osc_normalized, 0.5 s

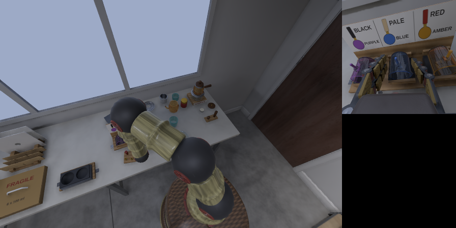R 598 214 904, 84 5 -54, -5 -99 -16, 65. Base. Camera 46 165 1807, 55 -25 -80, -41 -91 0

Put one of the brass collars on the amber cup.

[-0.163, 0.056, 0.356, 0.075, 0.148, 0.067, 0.23, 0.000, 0.000, 0.000]
